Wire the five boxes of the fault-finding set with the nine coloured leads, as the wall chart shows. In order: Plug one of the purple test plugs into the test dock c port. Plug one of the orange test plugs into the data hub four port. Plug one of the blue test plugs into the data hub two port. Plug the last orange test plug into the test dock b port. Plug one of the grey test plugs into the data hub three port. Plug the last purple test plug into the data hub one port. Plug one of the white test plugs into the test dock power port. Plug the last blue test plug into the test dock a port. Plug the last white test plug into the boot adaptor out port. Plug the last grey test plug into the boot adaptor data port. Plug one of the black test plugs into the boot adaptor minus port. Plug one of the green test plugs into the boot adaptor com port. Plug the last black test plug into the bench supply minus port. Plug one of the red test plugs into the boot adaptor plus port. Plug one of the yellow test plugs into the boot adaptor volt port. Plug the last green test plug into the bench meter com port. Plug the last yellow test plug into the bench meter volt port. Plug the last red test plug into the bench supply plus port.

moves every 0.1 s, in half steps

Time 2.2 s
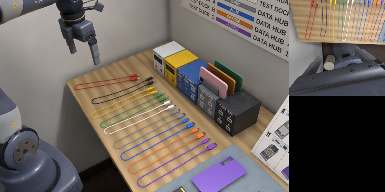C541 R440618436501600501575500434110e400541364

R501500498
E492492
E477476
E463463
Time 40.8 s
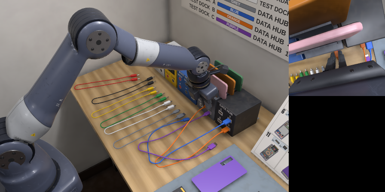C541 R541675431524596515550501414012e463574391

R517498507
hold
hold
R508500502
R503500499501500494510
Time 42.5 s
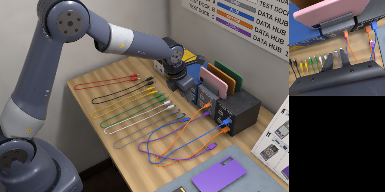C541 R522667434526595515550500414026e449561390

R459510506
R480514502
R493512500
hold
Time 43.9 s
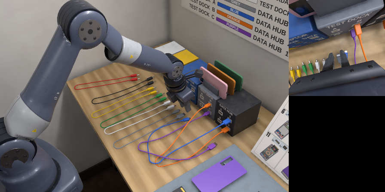C541 R522686439525596515551500414023e457571397

R503524499501500498500
R499516497
R497516498
R491512495
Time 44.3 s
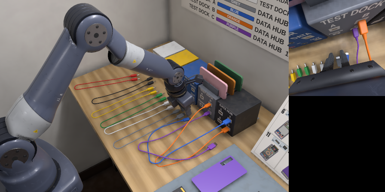C541 R523690439526596515551500414023e459574398

R483506490
R480500486
R479498485
R477498484
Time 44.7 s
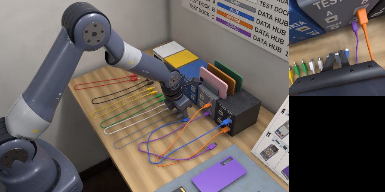C541 R519692437526595515551500414023e457572398

R479498488
R488502493
hold
hold
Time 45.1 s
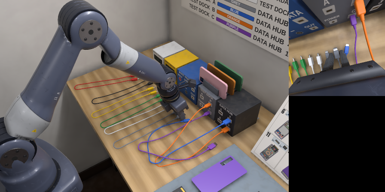C541 R516692435526595515551500414023e456571397

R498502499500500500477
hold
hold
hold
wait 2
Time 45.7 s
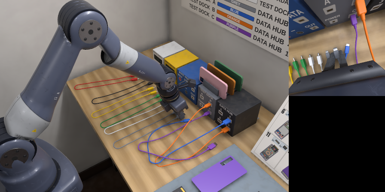C541 R516692436526595515551500414016e456571397

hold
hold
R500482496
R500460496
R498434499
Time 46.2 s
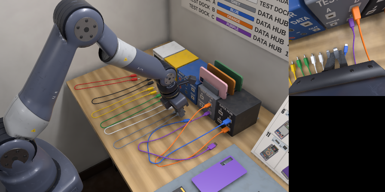C541 R516686435526595515551500414016e454568396

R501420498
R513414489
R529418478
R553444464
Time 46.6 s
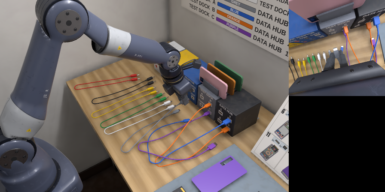C541 R521668432526595515551500414017e448561390

R569478452501502498500
R580494447
R580500447502500497500
R570516451
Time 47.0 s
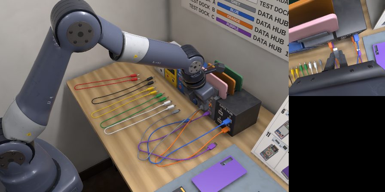C541 R538668421527595516551500414016e456565385

R553532461
R532544477501502498500
R516550488
R503550495
